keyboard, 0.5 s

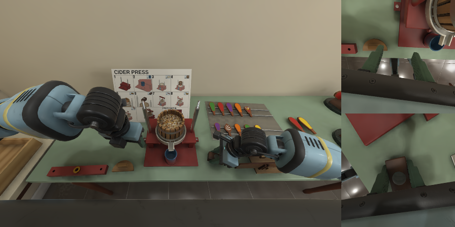R 198 532 205, -35 93 11, 30 0 95, 35. L -136 382 199, 6 99 13, 99 -4 -15, 58. Base. Head 0 48. Camera 550, 0 74 67, 100 0 0

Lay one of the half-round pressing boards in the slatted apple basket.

R> x10 L> a63 f78 s28 k6 q9 j2
